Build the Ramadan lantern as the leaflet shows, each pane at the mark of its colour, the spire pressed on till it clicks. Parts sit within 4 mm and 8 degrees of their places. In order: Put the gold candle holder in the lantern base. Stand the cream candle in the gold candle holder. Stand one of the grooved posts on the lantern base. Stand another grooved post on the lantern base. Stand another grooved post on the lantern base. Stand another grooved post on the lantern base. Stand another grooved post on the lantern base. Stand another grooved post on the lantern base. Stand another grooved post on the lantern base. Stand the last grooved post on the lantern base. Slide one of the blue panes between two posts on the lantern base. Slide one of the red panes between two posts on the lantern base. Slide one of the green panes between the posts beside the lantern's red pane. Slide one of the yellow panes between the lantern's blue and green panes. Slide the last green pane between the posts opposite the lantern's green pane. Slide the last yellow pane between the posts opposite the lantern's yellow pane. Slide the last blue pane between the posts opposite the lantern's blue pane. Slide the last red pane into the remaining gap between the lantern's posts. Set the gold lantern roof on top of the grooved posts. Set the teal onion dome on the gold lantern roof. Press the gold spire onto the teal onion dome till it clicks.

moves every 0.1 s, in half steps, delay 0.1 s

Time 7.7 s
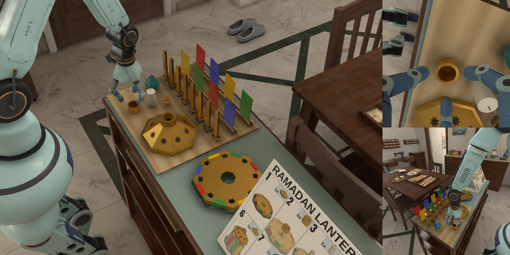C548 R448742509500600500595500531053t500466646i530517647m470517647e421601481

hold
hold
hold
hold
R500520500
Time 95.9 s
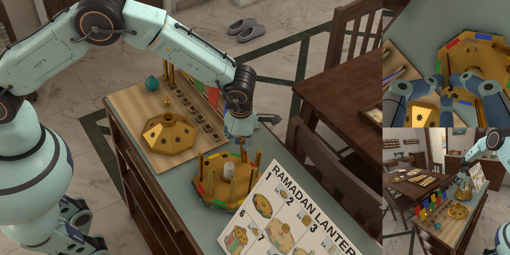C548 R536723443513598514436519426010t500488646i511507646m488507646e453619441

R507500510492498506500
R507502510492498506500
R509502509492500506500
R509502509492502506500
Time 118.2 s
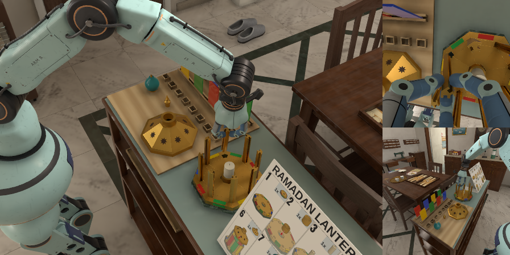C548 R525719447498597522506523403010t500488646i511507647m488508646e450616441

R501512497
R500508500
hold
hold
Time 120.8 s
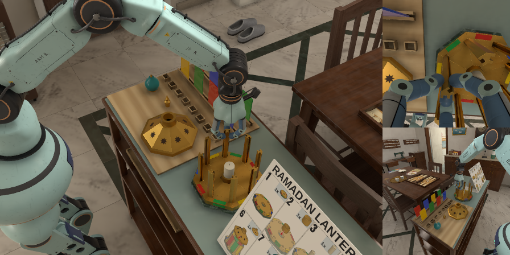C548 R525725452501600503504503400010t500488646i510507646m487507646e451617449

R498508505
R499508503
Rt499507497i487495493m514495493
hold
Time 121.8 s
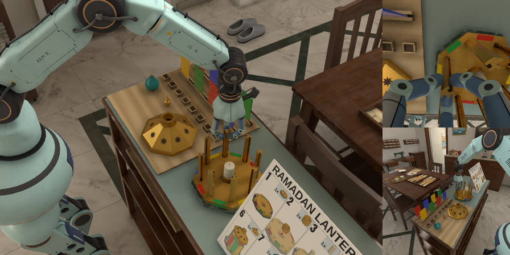C548 R525727454501600500504500400013t500487646i512507647m486508646e451617450

Rt500494500i506503500m495503500
Ri504502500m498501500
Ri502500500
hold
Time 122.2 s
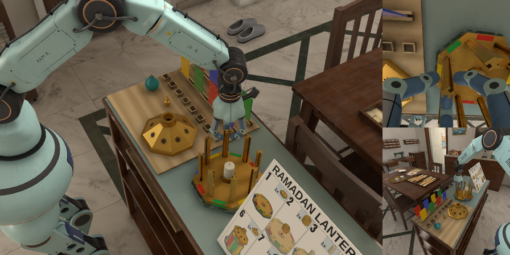C548 R525727454501600500504500400024t500480646i517511647m482510646e451617450

hold
R500482500
R501464502500498500500t500497500i503502500m497501500
R504450512500488500500
R504446522500474500500
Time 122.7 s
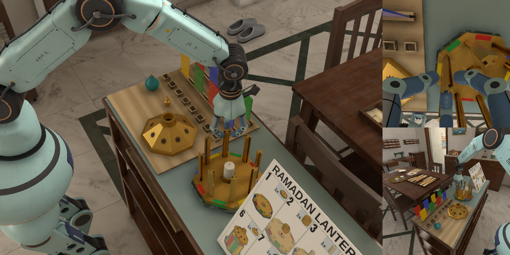C548 R525721454501600500506500400026t500479646i518511647m482510646e449615451

R505460533500456500500
R506478539501440502500
R506490539499434503500
R506494539498432501500
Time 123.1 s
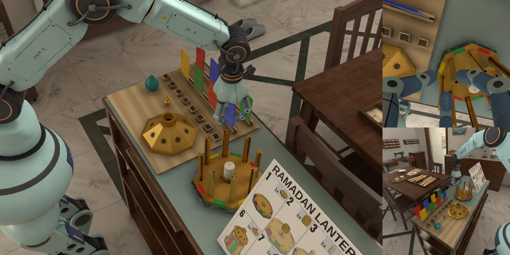C548 R527714461501600501542500409030t500477646i520512647m480511646e448614454

R506496539500432500500
R506498539500432500500
R506500539500432500500
R506502539501432502500
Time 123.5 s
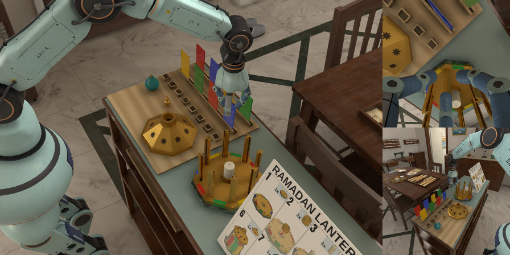C548 R528713469501600500577499437030t500477646i520512647m480511646e449616457

R506502539501432502500
R506504539500432500500
R506506539500432500500
R508508538500432500500
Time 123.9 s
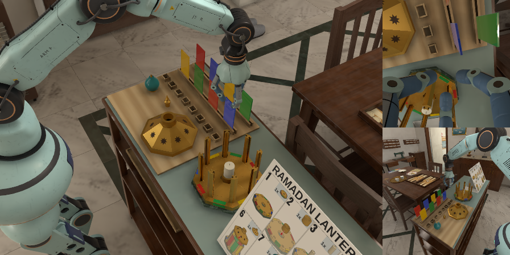C548 R529714479500600500599500490030t500477646i520512647m480511646e451619462

R508512538503434501500
R505516538501436502500
R504522536500448500500
R504530530500462500500
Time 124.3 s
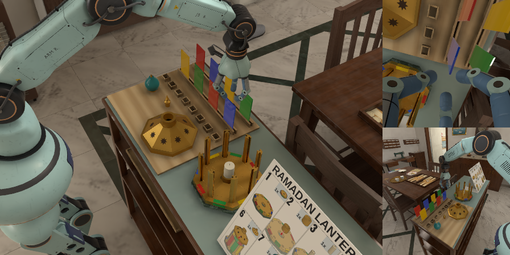C548 R530716486499600500594501533030t500477646i520512647m480511646e452623465

R504530516502480499500
R501526506
R500518500500498500500
R500514500
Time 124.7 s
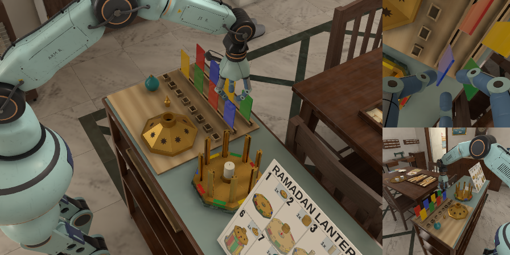C548 R531722490500600500587500549030t500477646i520512647m480511646e454626467

R500508500
hold
hold
R500518500
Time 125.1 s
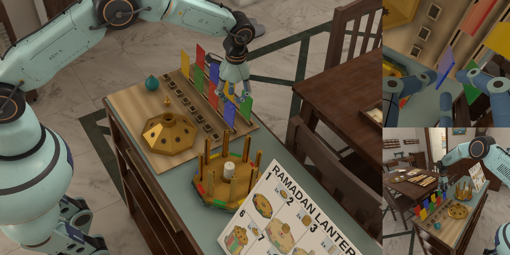C548 R531724490500600500587500550030t500477646i520512647m480511646e455627468

R503536501t500505500i496497500m504498500
R503538501
R500526500i496497500m504498500
R497514499t500502499i496498498m504498499
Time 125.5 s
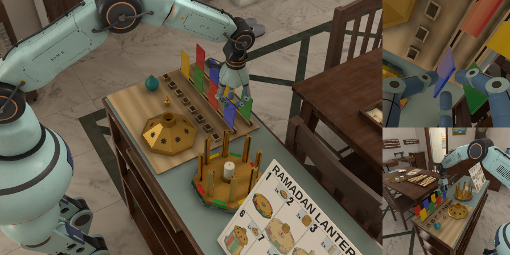C548 R532730490499600500587500550025t500481646i518510647m482510646e456630468

R500504500t500506497i491495496m508496496
Rt500500501i499500500m501500500
Rt500502501i498499501m502499501
Rt500501502i500500502
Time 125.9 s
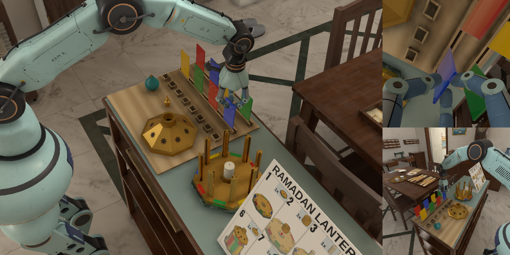C548 R531731490499600500587500550014t500484646i512507645m487507645e457631468

Rt500504500i498499501m502499501
Rt500505500i496498500m504498500
Rt500505500i496498500m504498500
Rt500505500i496498500m504498500
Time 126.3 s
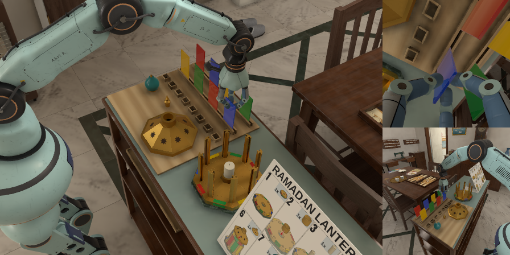C548 R531731490500600500587500550010t500488647i511506647m489507647e457631468

Rt500499500i496497500m500499500
Ri495497500
Rt500499499i495496499
Rt500506498i497497498m504497498
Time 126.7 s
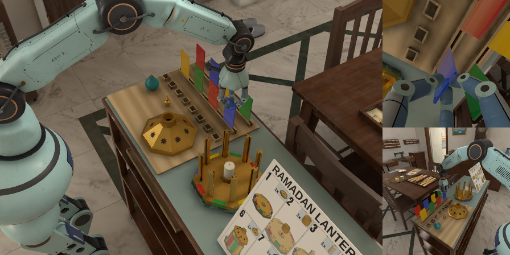C548 R531731490500600500587500550007t500487647i508505648m490506647e457631468

Rt500511495i492495494m511494494
Rt500516493i487491490m516491491
Rt500515492i486490489m515491490
Ri486490489
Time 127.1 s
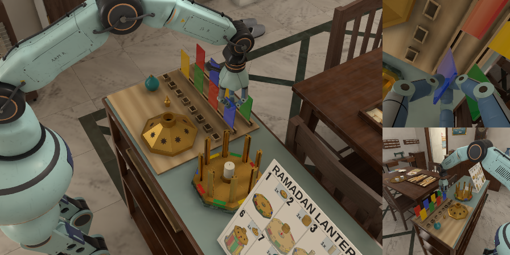C548 R531732490499600500587500550002t500490646i506505646m493505645e457631468

Rt500513493
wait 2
R500482500
R499462498
R493442486500506500500
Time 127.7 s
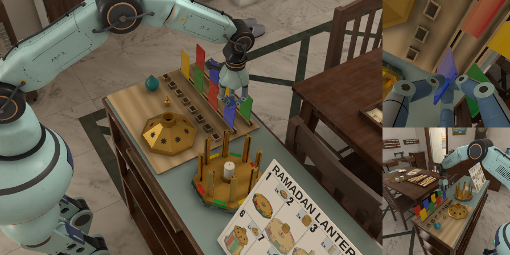C548 R531728490500600500587500550001t500490646i505505646m494505645e456629468

R486430467500512500500
R475418441500528500500
R463414418500544500500
R458414407500552500500
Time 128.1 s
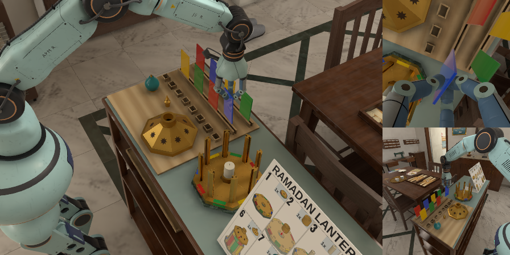C548 R527713481500600500593500536001t500490646i505505646m494505645e450619463

R455418400498554501500
R453426396499556503500
R453434396501556502500
R455446400500550500500
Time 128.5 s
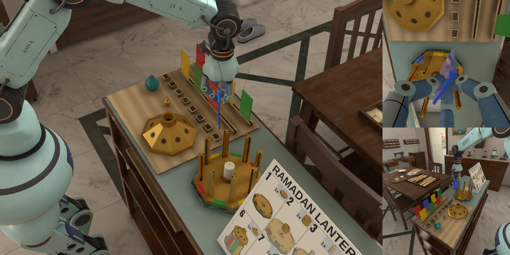C548 R516694456501600501600499491001t500490646i505505646m494505645e434601451

R460464411498542501500
R469486428499530503500
R477504449499516503500
R488518472
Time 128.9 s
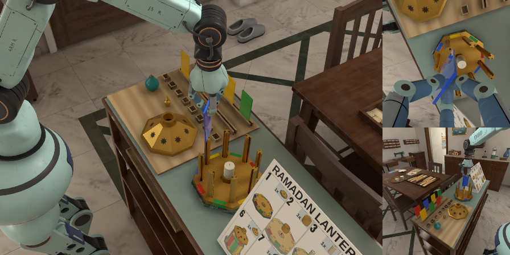C548 R509690441501600501595500469001t500490646i505505646m494505645e428597446

R496522487500502500500
R498520496500502500500
R500514500
R500508500
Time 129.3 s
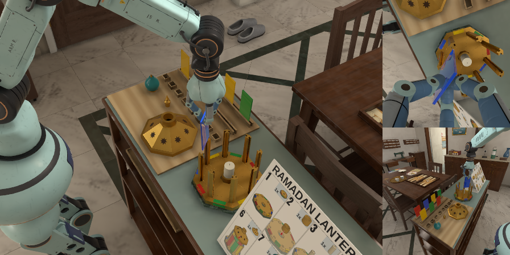C548 R508695439500600501594500467001t500490646i505505646m494505645e429597444

hold
hold
hold
R501504502500500504500
R503506501501500511500
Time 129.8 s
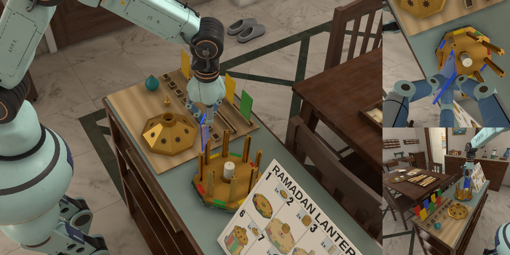C548 R508695439499600501594501467001t500490646i505505646m494505645e430598444

R504506498
R502506499
R498506501
R498506501
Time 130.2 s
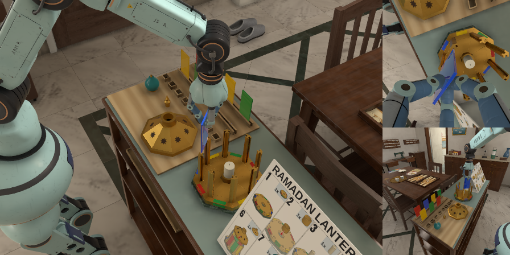C548 R508697439496600501594505467001t500490646i505505646m494505645e432599444

R500506500
R502508499
R500510500
R500510500
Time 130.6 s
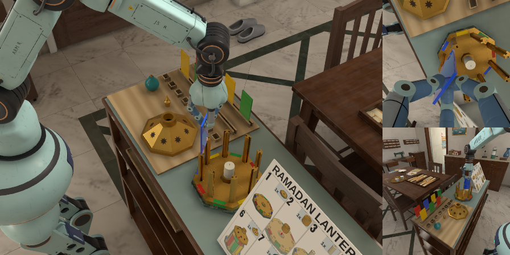C548 R509699439496600501594505467001t500490646i505505646m494505645e433600444

R500506500
hold
hold
R500516500
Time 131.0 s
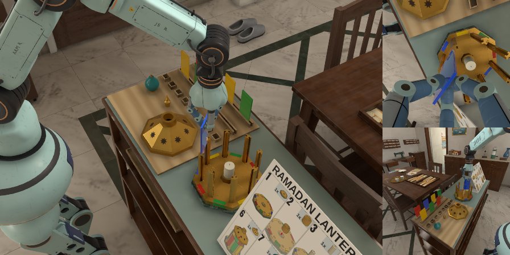C548 R509700439496600501594505467001t500490646i505505646m494505645e433600444

R500536500
R500556500
R500566500
R500572500
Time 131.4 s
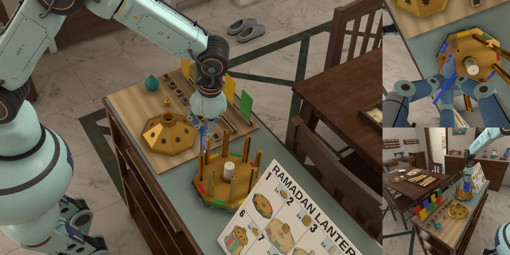C548 R509709438495600501594505467001t500490646i505505646m494505645e436602444

R500572500
R498560501
R498546501
R500530500
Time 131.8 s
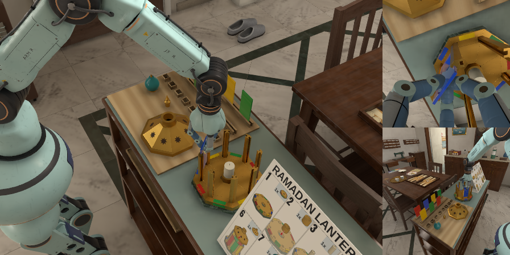C548 R509723439495600501594505467001t500490646i505505646m494505645e442607444

R500520500
R500508500
hold
hold
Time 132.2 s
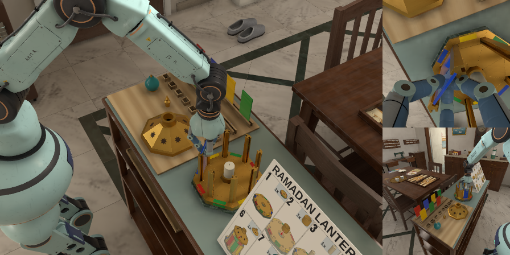C548 R509726439496600501594505467002t500489647i506505646m493505645e444609444

R500500500t500507497i493495496m507495496
Rt500501500i499500500m501500500
Rt500498500i502501500m498501500
Rt500496500i503502500m496502500
Rt500494499i506503499m495502500
Rt500494499i507502500
Rt500497500m496501501
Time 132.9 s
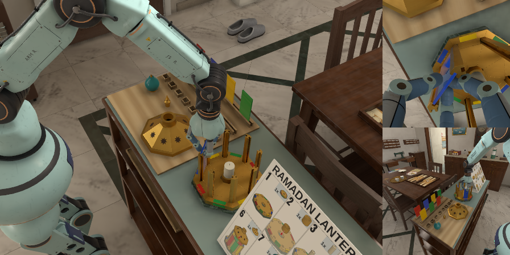C548 R509727439496600501594505467011t500485647i509508646m490507645e444609444

hold
Rm498500501
Rt500501500
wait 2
R500482500
R501464502t500494500i506503500m494503500
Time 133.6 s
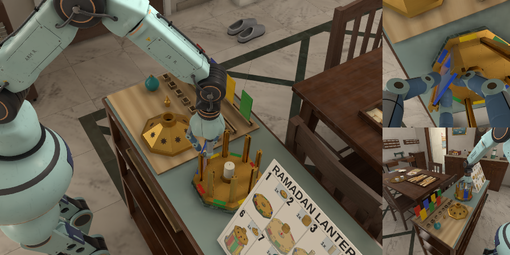C548 R509727439496600501594505467017t500483647i514508646m486508647e444609444

R503452514500498500500m494504500
R505450533501494502500
R510458569500482500500m497502500
R513476603502468499500t500499500
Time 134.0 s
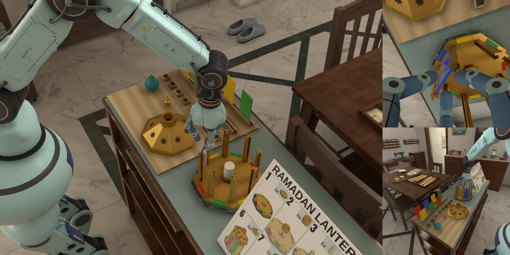C548 R509716444495600501595505471029t500478647i519511646m481511647e440605447

R518486621501458497500
R519492627501452497500
R517498628501450497500
R517504628501450497500
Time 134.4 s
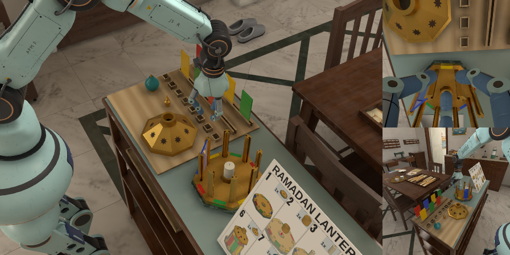C548 R513713470497600500600503503030t500477647i520512646m480512647e441608459

R519508629503450496500
R519512627503452496500
R515516611502460499500
R513520594502468499500
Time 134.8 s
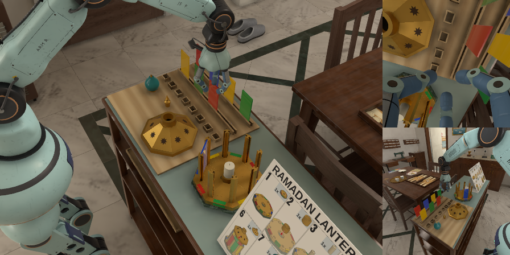C548 R516714495499600500594501535030t500477647i520512646m480512647e444614468

R509524567502480499500
R506526544
R504526521501498497500
R501524506
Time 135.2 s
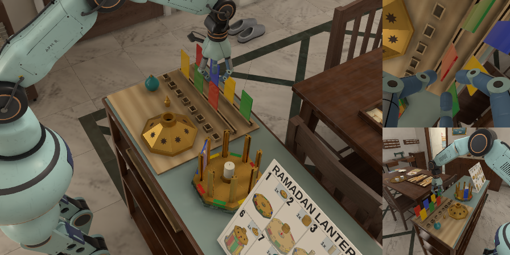C548 R519720511499600500587501550030t500477647i520512646m480512647e448622477

R498520501
R500514500
hold
R500502500
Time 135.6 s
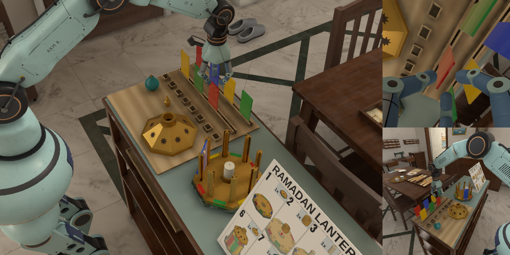C548 R519724512500600500587500550030t500477647i520512646m480512647e448623478

hold
hold
R502518499
R502536499t500505500i497498500m504497500
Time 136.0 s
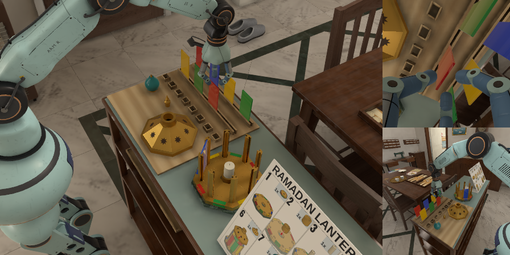C548 R519724512500600500587500550030t500477647i520512646m480512647e448623478

R502536499
R500526500i496498500
R500514500t500502499i497498499m503498499
Rt500506497i492496497m508496496
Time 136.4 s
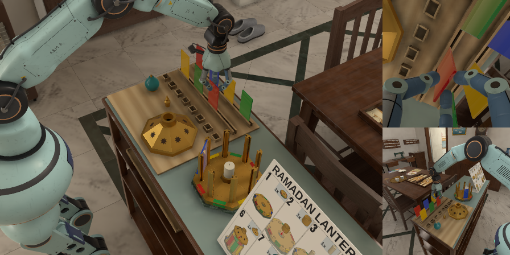C548 R519731511500600500587500550021t500482647i516509646m484509647e450627479

Rt500500501i499500500m501500500
Rt500503501i498499501m503499501
Ri499499502
Rt500505500m503498501
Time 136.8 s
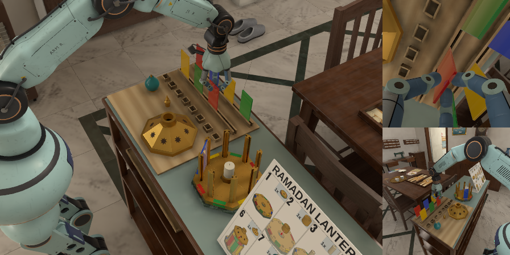C548 R519731511500600500587500550015t500485647i513508646m487508647e450627479

Rt500505500i496498500m504497500
Rt500505500i496497500m505497500
Ri496497500m505497500
Rt500500499i498498500m506497500
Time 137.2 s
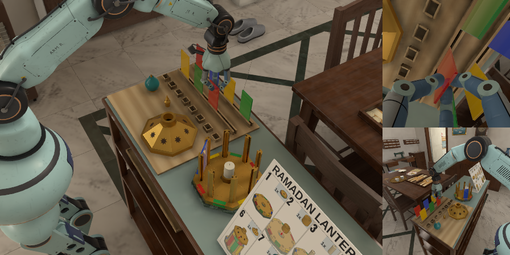C548 R519731511500600500587500550008t500489647i510506647m490506648e450627479

Rt500502499m504497499
Rt500508497i493496496m507495495
Rt500513495i487492492m512492491
Rt500516492i483490489m516490488
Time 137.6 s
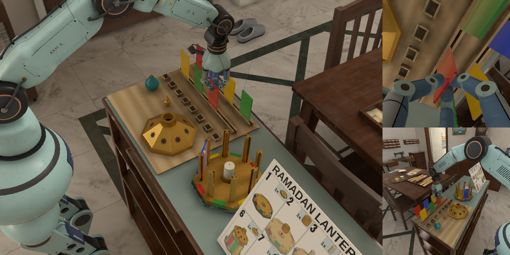C548 R519731511500600500587500550004t500489647i508506647m494505647e450627479

Rt500514492i485490490m515489489
Ri486490490
Ri487490490m514489489
hold
R500496500
R500482500
R501464497
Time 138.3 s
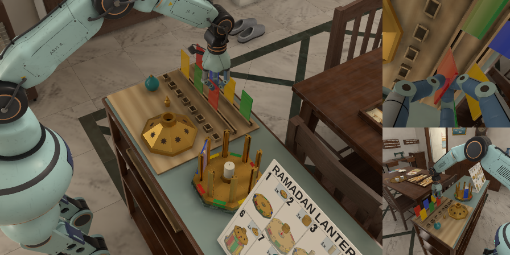C548 R519731511500600500587500550001t500491647i506505646m495505646e450627479

R505442488
R511428472
R520422441501502502500
R531422413t500514492i488490491m513489490
